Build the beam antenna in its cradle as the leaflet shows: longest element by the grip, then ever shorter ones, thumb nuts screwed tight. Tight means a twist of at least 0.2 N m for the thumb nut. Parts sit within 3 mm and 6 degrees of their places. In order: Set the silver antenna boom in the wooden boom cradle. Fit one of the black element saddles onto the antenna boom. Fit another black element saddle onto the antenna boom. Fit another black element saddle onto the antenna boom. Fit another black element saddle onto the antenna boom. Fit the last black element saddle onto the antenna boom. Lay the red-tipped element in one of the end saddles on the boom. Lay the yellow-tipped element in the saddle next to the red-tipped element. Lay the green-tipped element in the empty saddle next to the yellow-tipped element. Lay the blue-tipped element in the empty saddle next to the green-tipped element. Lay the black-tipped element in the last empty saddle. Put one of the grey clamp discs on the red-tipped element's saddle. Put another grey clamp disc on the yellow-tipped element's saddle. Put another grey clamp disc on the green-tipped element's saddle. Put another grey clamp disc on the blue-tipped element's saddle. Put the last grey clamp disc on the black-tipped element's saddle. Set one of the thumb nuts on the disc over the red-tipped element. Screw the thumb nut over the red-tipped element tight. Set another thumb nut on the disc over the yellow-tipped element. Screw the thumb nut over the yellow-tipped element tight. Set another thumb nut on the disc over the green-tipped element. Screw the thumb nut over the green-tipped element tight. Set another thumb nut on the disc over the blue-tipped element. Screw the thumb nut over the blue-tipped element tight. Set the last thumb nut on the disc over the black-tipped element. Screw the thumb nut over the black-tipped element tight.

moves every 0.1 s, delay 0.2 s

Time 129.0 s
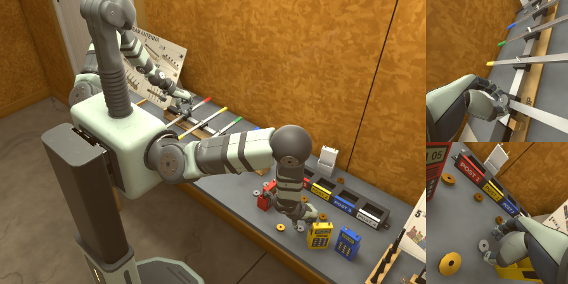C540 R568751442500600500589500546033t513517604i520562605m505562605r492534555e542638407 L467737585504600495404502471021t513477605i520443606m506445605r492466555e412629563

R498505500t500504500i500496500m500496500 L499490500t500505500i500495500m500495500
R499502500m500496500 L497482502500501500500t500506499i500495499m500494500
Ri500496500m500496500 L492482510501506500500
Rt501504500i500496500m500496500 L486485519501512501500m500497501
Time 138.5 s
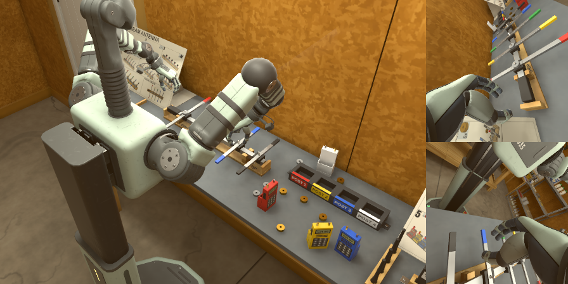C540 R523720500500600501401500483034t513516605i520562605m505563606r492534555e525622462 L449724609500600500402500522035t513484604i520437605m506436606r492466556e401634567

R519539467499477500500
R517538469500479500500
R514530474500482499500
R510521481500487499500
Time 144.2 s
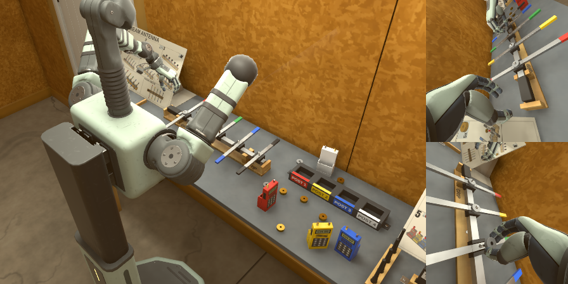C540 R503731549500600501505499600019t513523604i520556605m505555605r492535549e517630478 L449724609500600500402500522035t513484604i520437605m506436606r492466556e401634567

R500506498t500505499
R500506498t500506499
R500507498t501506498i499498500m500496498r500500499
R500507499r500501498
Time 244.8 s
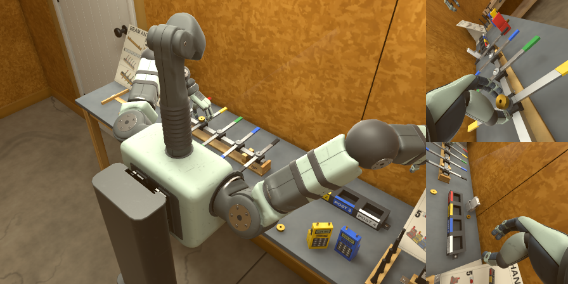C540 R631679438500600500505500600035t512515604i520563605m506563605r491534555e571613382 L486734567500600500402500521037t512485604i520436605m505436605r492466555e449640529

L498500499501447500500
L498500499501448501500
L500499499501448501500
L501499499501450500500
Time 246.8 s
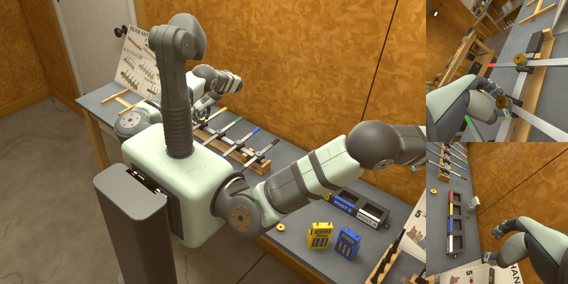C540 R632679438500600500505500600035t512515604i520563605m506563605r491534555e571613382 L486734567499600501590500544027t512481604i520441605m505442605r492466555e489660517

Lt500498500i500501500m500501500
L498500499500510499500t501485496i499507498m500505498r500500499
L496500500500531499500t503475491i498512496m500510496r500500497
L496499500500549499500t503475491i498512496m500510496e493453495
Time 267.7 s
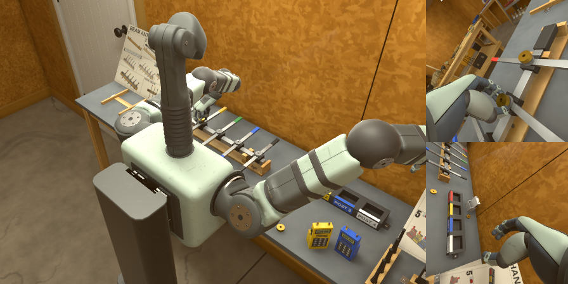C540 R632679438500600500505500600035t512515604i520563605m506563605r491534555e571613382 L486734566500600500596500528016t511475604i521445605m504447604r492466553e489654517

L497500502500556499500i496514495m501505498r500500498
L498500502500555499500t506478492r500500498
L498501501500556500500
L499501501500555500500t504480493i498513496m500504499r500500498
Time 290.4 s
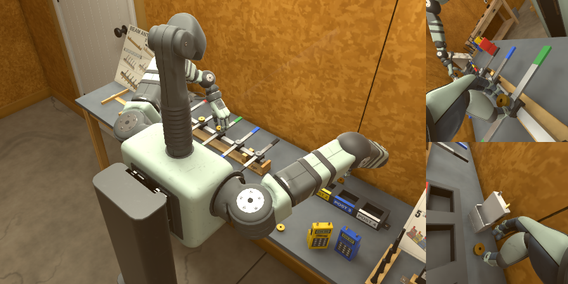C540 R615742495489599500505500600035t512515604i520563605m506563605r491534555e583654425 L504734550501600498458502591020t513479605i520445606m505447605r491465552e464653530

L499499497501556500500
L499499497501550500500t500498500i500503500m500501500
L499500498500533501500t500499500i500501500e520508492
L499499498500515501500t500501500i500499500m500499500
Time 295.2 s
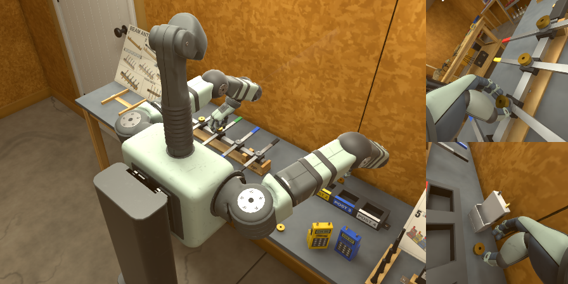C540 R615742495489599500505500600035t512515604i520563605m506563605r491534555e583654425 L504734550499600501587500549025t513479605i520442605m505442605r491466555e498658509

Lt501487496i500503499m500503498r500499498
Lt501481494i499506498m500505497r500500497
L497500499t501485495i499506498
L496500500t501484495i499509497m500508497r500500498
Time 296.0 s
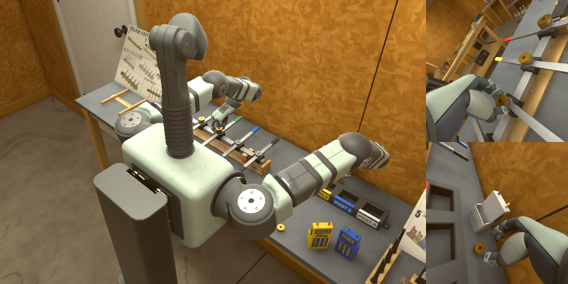C540 R615742494489599501505500600035t512515604i520563605m506563605r491534555e583654425 L504734550499600500588500548019t512477604i520445605m506445604r491466551e498658509

L496500499500514499500t503482495i499507498m499507498r500499498
L495500499499536499500t503483495r500499498
L495500499499550500500m500506498
L495500499500554500500t502484496i499506499m500504499r500499499e490460495
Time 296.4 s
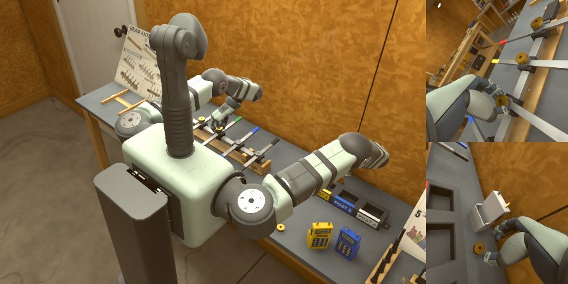C540 R615742494489599501505500600035t512515604i520563605m506563605r491534555e583654425 L503734550500600500597500524019t513477605i520445605m505446604r491465548e497652509

L496500500500554499500t501485496i499505499m500503499r500499499
L496500501500554499500
L496500501500554500500t500486496i500504499m500502499
L497500501500554500500t500487497m500501500
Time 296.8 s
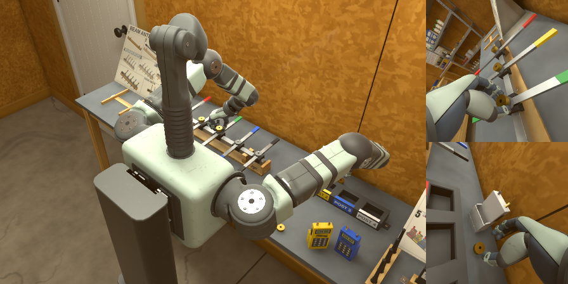C540 R615742494489599501505500600035t512515604i520563605m506563605r491534555e583654425 L503734550501600500584499445019t514478605i519445605m505447604r491464547e491635506

L497500501500555500500t499488497
L497500500500554499500i499504499
L497500500500551499500t498489497
L497500500500548500500t498490497i499504499
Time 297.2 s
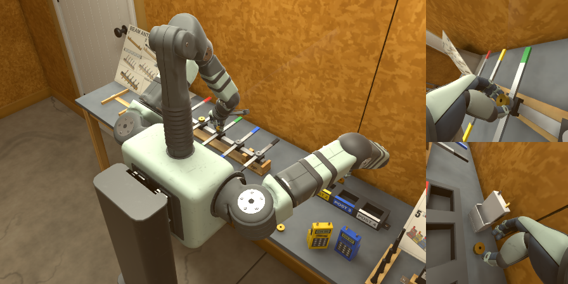C540 R615742494489599501505500600035t512515604i520563605m506563605r491534555e583654425 L503734550500600499507499400019t514477605i520444605m505446605r491464547e483624506

L498501500500546500500t498491498
L498501499500545499500i499506499
L498500499500546499500t499491498
L499501499499549499500i499507498
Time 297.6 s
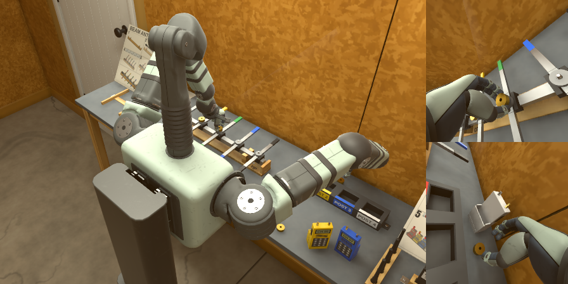C540 R615742494489599501505500600035t512515604i520563605m506563605r491534555e583655425 L503734550500600500441500419019t513475604i520443605m505445605r491464547e466621514

L499501499499552500500t500492498m501503499
L499500499500554499500t500493498i500506498
L499501498500555499500
L499500498500555499500t500492498
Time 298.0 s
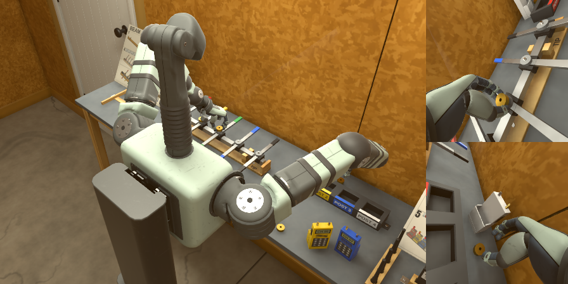C540 R614742495489599500505500600035t512515604i520563605m506563605r491534555e583655425 L503734551500600500403500474019t512476604i520443605m505445605r491464547e453626522

L499500498500555500500t501490498i499506499
L499500498500555500500t501489497i499507499m500504499
L499500498500554500500
L499501498500554500500t501490497i499507498
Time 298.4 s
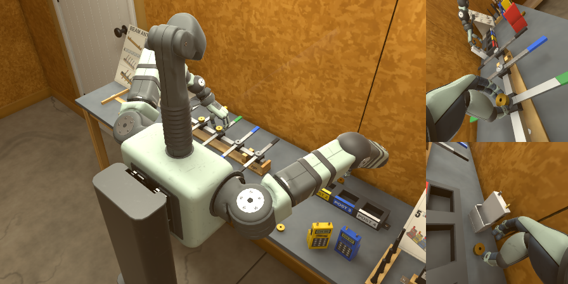C540 R615742495489599500505500600035t512515604i520563605m506563605r491534555e583654425 L503734551500600500416500555019t512476604i520444605m506445605r491464547e457637527

L499501498500555500500t501492498i499505499m500503499
L498501498500554500500t501493499
L498500498500554500500t501493498i499506498
L498501498500553500500
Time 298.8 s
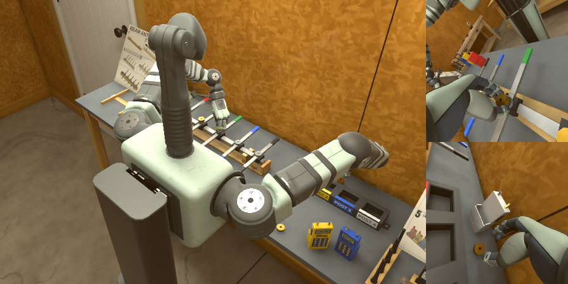C540 R615742494489599500505500600035t512515604i520563605m506563605r491534555e583654425 L503734551501600500494500600019t513476605i520443606m505445605r491464547e465653529

L497501498500553500500t501495499i500505499m500502499
L497500498500539500500t501498500i500502500m500501500
L497500499500521501500t501499500i500499500m500499500
L497500499500508501500t500499500i500498500
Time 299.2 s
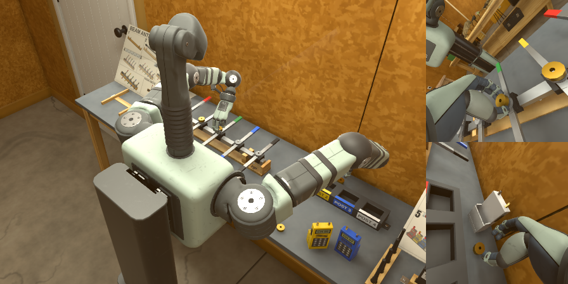C540 R615742494489599501505500600035t512515604i520563605m506563605r491534555e583654425 L503734550501600499556500583021t512478605i520444605m505445605r491464547e475661527

L498500499500502500500t500499500i500498500m500499500
Lt501500500i500498501m500499500
L498500498t501501500i500497500m500497500
Lt501506500i500494500m500493500r500501502
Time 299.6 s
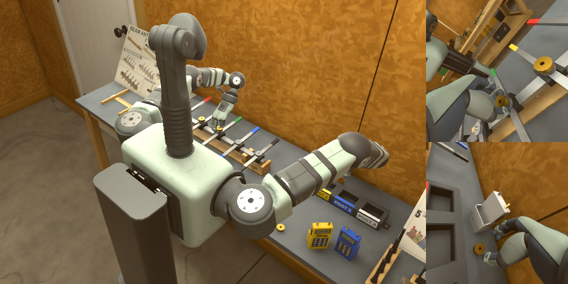C540 R615742495489599500505500600035t512515604i520563605m506563605r491534555e583654425 L503734551500600499560500580024t512479605i520442606m505443605r491464547e476662526

Lt501508499m500492500r500501504
L499499498i500497500m500495500r500502505
L500498497501499500500t500502500m500499500r500501505
L501498497501487500500r500501504
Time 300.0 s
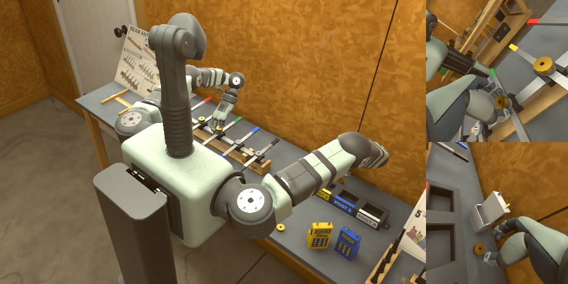C540 R615742495489599500505500600035t512515604i520563605m506563605r491534555e583654425 L503734551500600499560500580037t513485604i520436606m505436605r491465551e476662526

L500499497501466500500r500500503
L498499498501451500500
L498499499500447500500
L499499499500446500500
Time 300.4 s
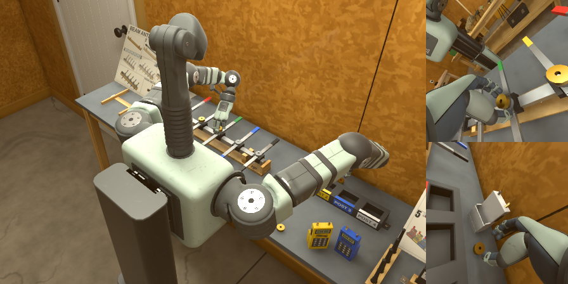C540 R615742495489599500505500600035t512515604i520563605m506563605r491534555e583654425 L503734550500600501508499600037t513485605i520436606m505436605r491466555e470658528

L499499498500446499500
L500499498500446499500e481465496
L500499499500445500500
L499499499501445500500
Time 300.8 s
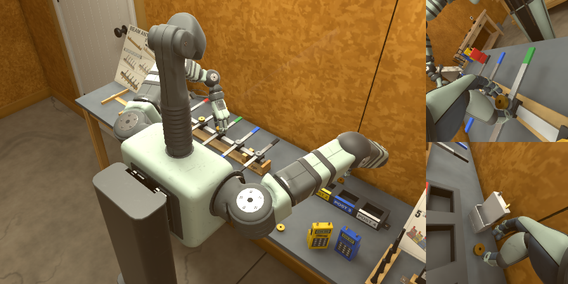C540 R615742495489599500505500600035t512515604i520563605m506563605r491534555e583654425 L503734550500600500439500580036t513485605i520436606m505436605r491466555e462643528

L499499499501446500500
L499499499501447500500
L500499499501446500500
L500499499501446500500
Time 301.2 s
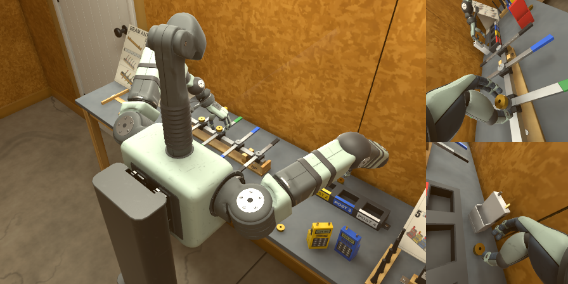C540 R614742495489599500505500600035t512515604i520563605m506563605r491534555e583654425 L503734550499600500400499508036t513485605i520436606m505436605r491466555e455630523

L500499498501448500500
L499499499501450500500
L500498499501453500500
L500499499501455500500e540497480
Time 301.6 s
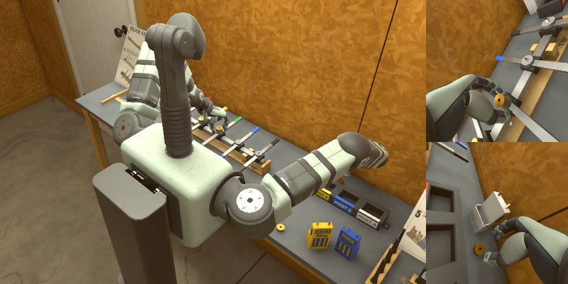C540 R614742495489599500505500600035t512515604i520563605m506563605r491534555e583655425 L503734550499600500432499427036t513485605i520436606m505436605r491466555e461622517

L500499499501456500500
L501499500501455500500
L501500500500453500500
L500501499500449500500
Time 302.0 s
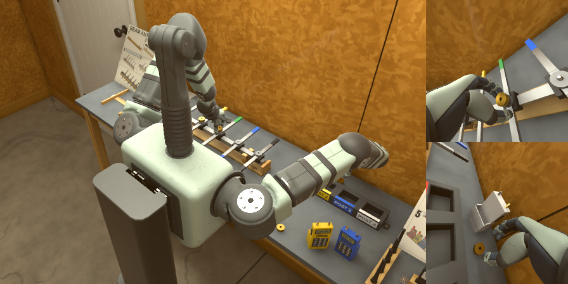C540 R615742494489599500505500600035t512515604i520563605m506563605r491534555e583655425 L503734550500600500494500400036t513485605i520436606m505436605r491466555e478622507

L500500499501446500500
L500500499501444500500
L500500499500445500500
L499500499500446500500
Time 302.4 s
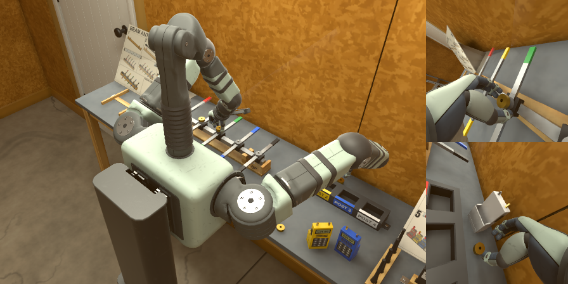C540 R615742494489599501505500600035t512515604i520563605m506563605r491534555e583654425 L503734550500600501561501421036t513485605i520436606m505436605r491466555e490630504

L499501498500446500500
L499501498500446500500
L499500498500446500500t500496500i500504500m500503500
L499500498500446499500t500494500i500506500m500505500
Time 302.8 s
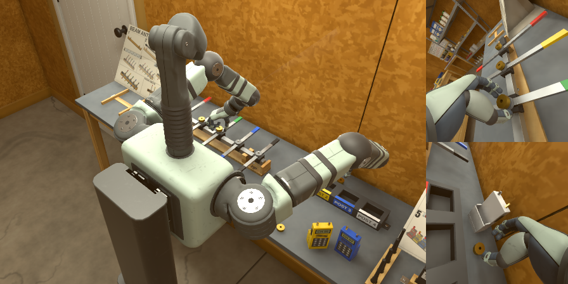C540 R615742494489599501505500600035t512515604i520563605m506563605r491534555e583654425 L503734550500600501600500493036t513485605i520436606m505436605r491466555e495645507

L500500498500457499500m500505500
L500499498499479500500t500495500i500506500m500505500
L498499498499495500500t500495500m500505500
Lt500492498i500503499m500503499
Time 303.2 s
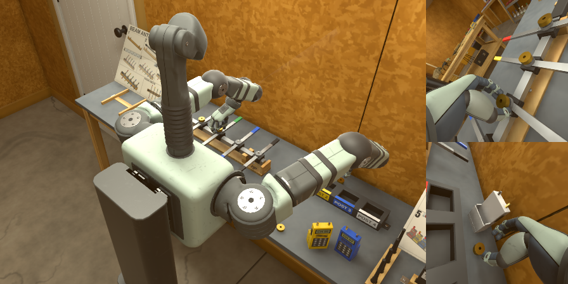C540 R615742495489599500505500600035t512515604i520563605m506563605r491534555e583654425 L504734550499600500586500551025t513480605i520443606m505442605r491466555e498659509

Lt501483494i499507497m500506497r500500498
L497499499500511499500t502479493i499509497m500506497
L496500500500532499500t502482494r500500498
L495499500500548500500t502486496r500500498e494465497
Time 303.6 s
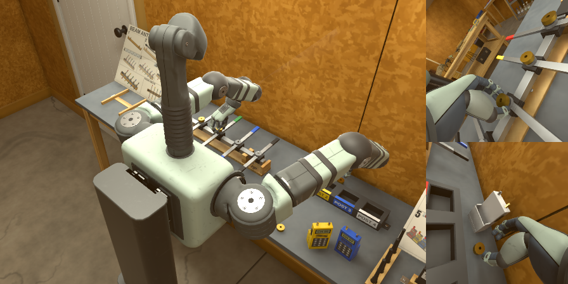C540 R615742494489599500505500600035t512515604i520563605m506563605r491534555e583654425 L504734550500600500592500540019t512476604i520444605m505445604r491466553e498657509

L496498500500554500500t502483495i499509498m500506498r500500498e491458495
L496499500500555500500t503481494i498510497r500500498e488461494
L497499501500555500500t502479493i498511497m500507498r500500498
L497499501500555500500t502481494i498510497m500505498r500500498
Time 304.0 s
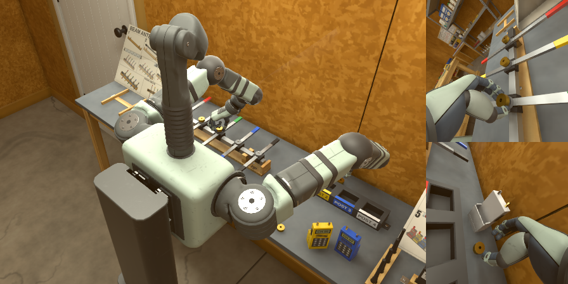C540 R615742494489599501505500600035t512515604i520563605m506563605r491534555e583654425 L503734549500600500595500470019t513477604i520445605m505447604r491466551e493640507

L498499501500555499500t501483495i499509498m500504499r500499498
L498499501500554499500t501484495r500499498
L499499500500554499500t501485496i499509498m500503499r500499498
L499500500500553500500t501487497i499507498
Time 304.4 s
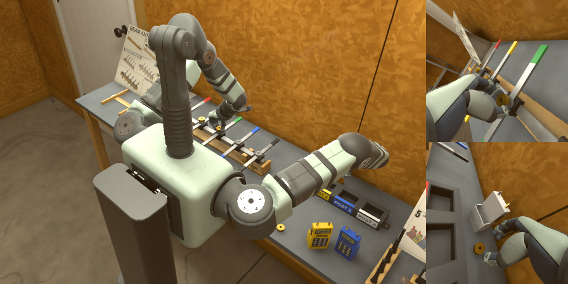C540 R615742494489599501505500600035t512515604i520563605m506563605r491534555e583654425 L503734550500600500541500409018t513477604i520445605m506447604r491465549e486627505

L499500500500548500500t500489497m500503499r500499499
L499500499500546499500t500491497i499507498m500502499r500499499
L500500499500545499500t500494499i499506499m500501500
L500500499500544500500t500493498i499507498m500502499
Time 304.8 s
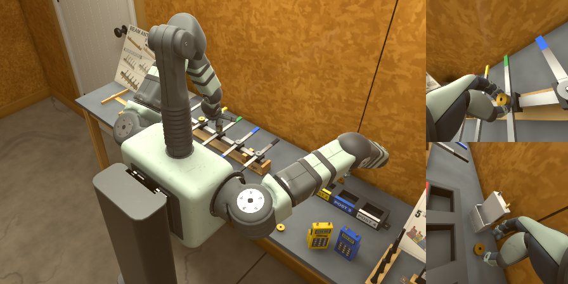C540 R615742495489599500505500600035t512515604i520563605m506563605r491534555e583655425 L503734550500600500467500406019t513476604i520443606m506446605r491464547e472621511

L500500498500546500500t500490498i499509498m500503499
L500500498499550500500
L500500498499552500500
L500500498500554500500t501491498i499507498
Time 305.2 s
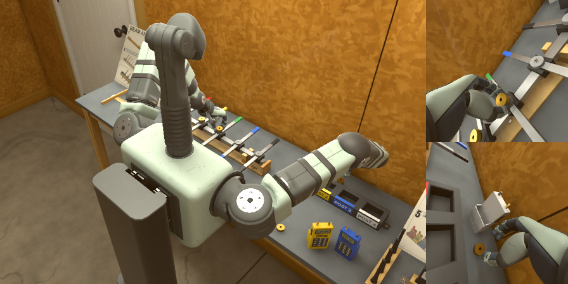C540 R614742495489599500505500600035t512515604i520563605m506563605r491534555e583655425 L503734551500600500414500450019t512476604i520444606m505446605r491464547e454624520

L500500497500555500500t501492498i499506498
L500500497500555500500t502493498m500502499
L500500498500555499500m500502500
L500500498500555500500
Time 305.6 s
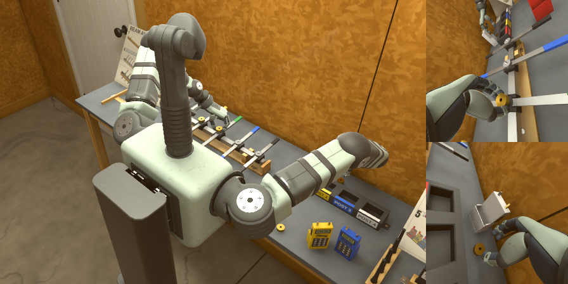C540 R615742495489599500505500600035t512515604i520563605m506563605r491534555e583654425 L503734551500600500405500530019t512477605i520444605m505446604r491464547e454633525

L499500498500554500500t501490497i499507498m500503499
L499500498500554500500t500489497i499509498
L498500498500554501500
L498500498500554501500t501488497m500505499
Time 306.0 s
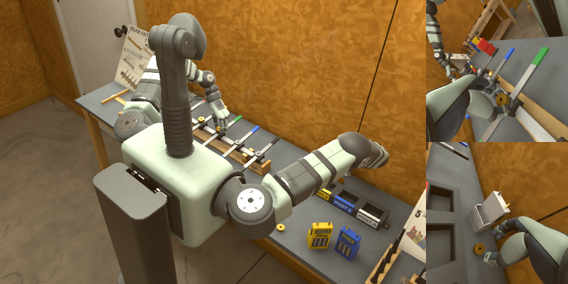C540 R615742494489599500505500600035t512515604i520563605m506563605r491534555e583654425 L504734550501600500469500595019t513476604i520444605m505446605r491464547e463648529

L498500498500554500500e525529495
L498500498500554500500t502489497
L498500498500545501500t501494499i499505499m500503499
L498500499501527501500t500499500i500501500m500500499
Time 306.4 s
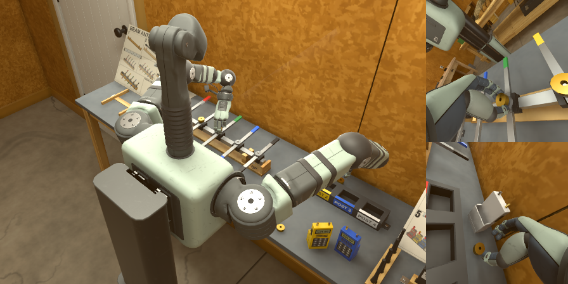C540 R615742494489599501505500600035t512515604i520563605m506563605r491534555e583654425 L504734550501600500548500588019t512476604i520444606m505446605r491464547e474659527

L497500499501512500500t500500499i500499500m500499500
Lt500500499m500498500
Li500498500
L499499498500500500500t501500500i500498500m500498500
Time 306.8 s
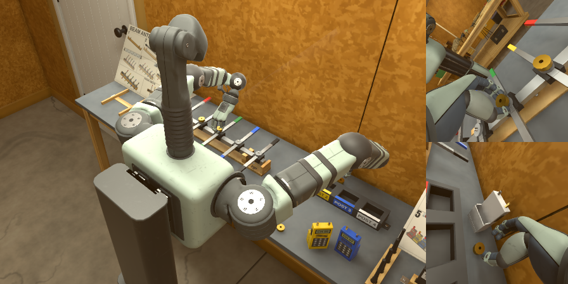C540 R615742495489599500505500600035t512515604i520563605m506563605r491534555e583654425 L503734550500600500563500578022t512478604i520443606m505444605r491464547e478661525

Lt501503500i500495500m500495500
Lt501507500i500494500m500493500r500501504
hold
Lt500504500r500501504
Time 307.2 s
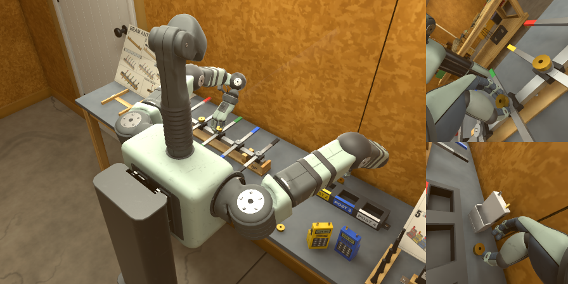C540 R615742495489599500505500600035t512515604i520563605m506563605r491534555e583654425 L503734550500600500563500578033t512483604i520438606m505438605r491465549e478661525

L500499498r500501504
Lr500501504
Lr500501504
hold
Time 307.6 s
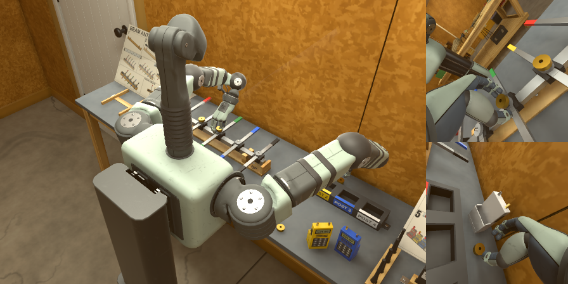C540 R615742495489599500505500600035t512515604i520563605m506563605r491534555e583654425 L504734550500600500563500578037t512485604i520436606m505437605r491466553e478661525

hold
L498499498500476500500
L498499498500452501500
L497499499500445500500
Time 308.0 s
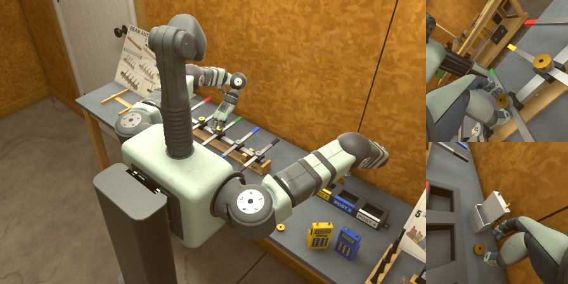C540 R615742494489599501505500600035t512515604i520563605m506563605r491534555e583654425 L504734550500600500542500591037t512486604i520436606m505437605r491466556e476660526

L498499499500445500500
L499499498500445500500
L499499498500445500500
L499498498500445500500
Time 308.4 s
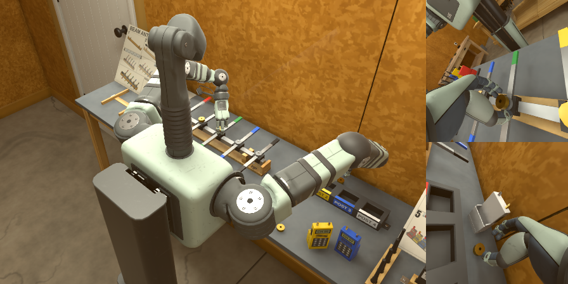C540 R614742495489599500505500600035t512515604i520563605m506563605r491534555e583654425 L503734550499600500469500595037t512486604i520436606m505437605r491466556e464650529

L500498499501445500500
L499499499501445500500
L499499499501446500500
L500499499501446500500
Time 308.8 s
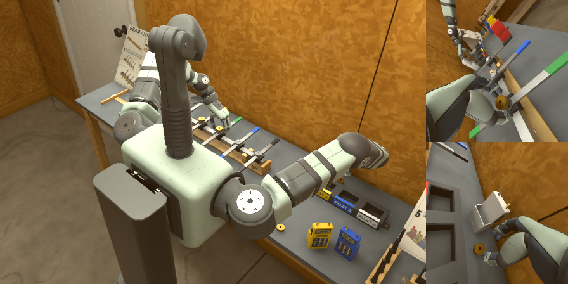C540 R615742494489599500505500600035t512515604i520563605m506563605r491534555e583655425 L503734550499600499408500538037t512486604i520436606m505437605r491466556e455634526

L500499499501445500500
L499499499501446500500
L499499499501448500500
L500499499501451500500
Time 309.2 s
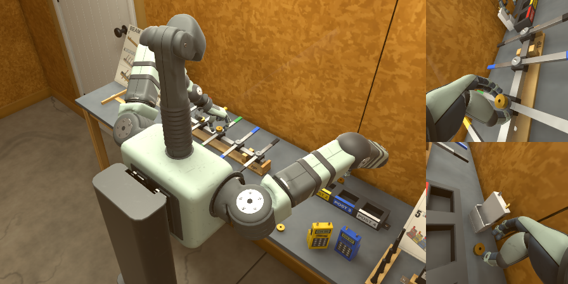C540 R614742495489599500505500600035t512515604i520563605m506563605r491534555e583655425 L503734550500600499415499448037t512486604i520436606m505437605r491466556e454625520

L501499499501454500500
L501499499500455501500
L501499500500454501500
L500499500501453500500
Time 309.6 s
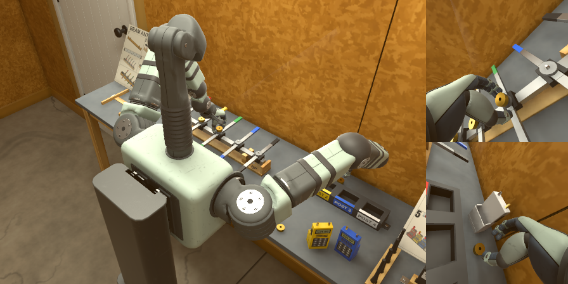C540 R615742494489599500505500600035t512515604i520563605m506563605r491534555e583655425 L503734550500600499469499405037t512486604i520436606m505437605r491466556e470621511

L500500499501450500500e536516488
L500500499500446501500
L500501499500444501500
L500501499500445501500
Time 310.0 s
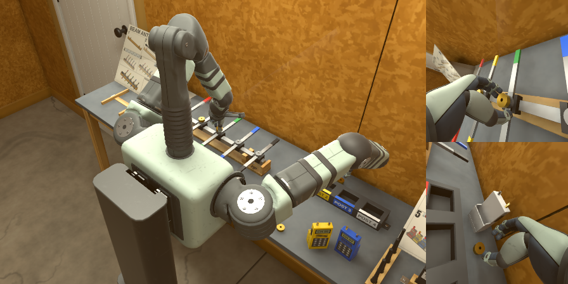C540 R615742494489599501505500600035t512515604i520563605m506563605r491534555e583654425 L503734550500600500536500407037t512486604i520436606m505437605r491466556e486626505

L500500499500445500500
L500500498501444500500
L499500498500445501500
L499500498500445500500t500499500i500503499m500502500
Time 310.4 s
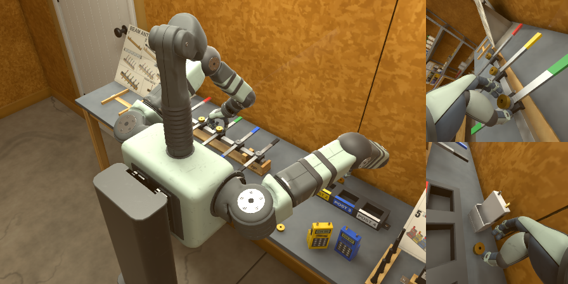C540 R615742494489599501505500600035t512515604i520563605m506563605r491534555e583654425 L503734550500600500594500467037t512486604i520436606m505437605r491466556e493639507

L499500498500445500500t500495500i500506499m500505500
L500500499500449500500t500492500i500505500e506544503
L501500498500470499500t500496500i500504500m500505500
L498499498500490500500t500497500i500504500m500505500
